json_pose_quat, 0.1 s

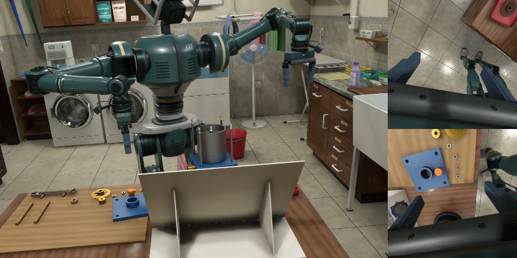R 332 -286 1031, 1 0 -100, -98 20 -1, 110. L 395 406 1168, 0 0 -100, 0 -100 0, 110. Base. Camera 1474 -508 1463, -87 37 -33, 41 91 -6
{"right": {"position": [0.332, -0.286, 1.031], "rotation": [0.003, -0.634, 0.774, -0.002], "gripper": 0.110}, "left": {"position": [0.395, 0.406, 1.168], "rotation": [0.001, 1.000, 0.000, 0.000], "gripper": 0.110}, "base": [0.000, 0.000, 0.000]}

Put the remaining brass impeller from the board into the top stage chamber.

{"right": {"position": [0.314, -0.317, 0.993], "rotation": [0.002, -0.633, 0.774, -0.002]}, "left": {"position": [0.395, 0.405, 1.168]}}
